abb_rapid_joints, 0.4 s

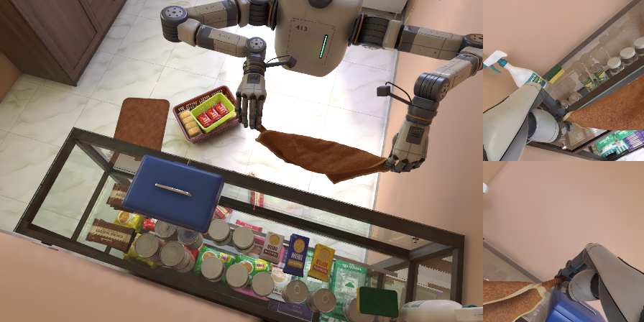R joints 104 55 -94 143 13 -76 92, 463 -73 1144, 75 17 -64, 63 12 77, 0, tips 15 41 125, 21 52 126, 5 45 124, -13 47 121, -28 49 109. L joints 144 78 -122 115 81 -68 37, 455 302 1101, 14 1 -99, -99 0 -14, 0, tips 15 -39 125, 22 -50 126, 5 -48 125, -12 -47 122, -28 -49 109. Torso joints 555. Camera 911 46 1949, -38 -14 -91, -29 96 -3
T_ROB_R: MoveAbsJ [104.1,54.6,-94.3,143.4,13.1,-76.1,92.4], vmax, fine, tool0;
T_ROB_R: g_MoveTo 0.0;
T_ROB_R: Set_thumb [14.9,41.5,124.7];
T_ROB_R: Set_index [21.4,52.0,126.2];
T_ROB_R: Set_middle [4.9,44.9,124.4];
T_ROB_R: Set_ring [-12.5,46.8,121.4];
T_ROB_R: Set_little [-27.5,48.9,109.2];
T_ROB_L: MoveAbsJ [143.5,78.5,-121.7,114.8,81.0,-68.1,37.3], vmax, fine, tool0;
T_ROB_L: g_MoveTo 0.0;
T_ROB_L: Set_thumb [14.9,-39.1,124.5];
T_ROB_L: Set_index [21.7,-50.3,125.7];
T_ROB_L: Set_middle [4.8,-47.9,125.4];
T_ROB_L: Set_ring [-12.4,-46.7,121.9];
T_ROB_L: Set_little [-27.6,-49.0,109.3];
Set_torso [554.6];

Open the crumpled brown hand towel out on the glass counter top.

T_ROB_R: MoveAbsJ [96.8,52.0,-97.9,134.8,2.0,-70.9,95.0], vmax, fine, tool0;
T_ROB_R: g_MoveTo 0.5;
T_ROB_R: Set_thumb [21.2,82.6,100.3];
T_ROB_R: Set_index [18.4,26.1,113.2];
T_ROB_R: Set_middle [4.9,35.8,118.8];
T_ROB_R: Set_ring [-12.5,47.0,121.1];
T_ROB_R: Set_little [-27.7,49.2,109.1];
T_ROB_L: MoveAbsJ [133.2,71.5,-124.7,107.4,76.7,-55.8,39.8], vmax, fine, tool0;
T_ROB_L: Set_thumb [20.7,-80.1,100.4];
T_ROB_L: Set_index [18.0,-24.6,112.8];
T_ROB_L: Set_middle [5.0,-35.8,118.3];
T_ROB_L: Set_ring [-12.4,-47.5,121.9];
T_ROB_L: Set_little [-27.9,-48.5,109.2];
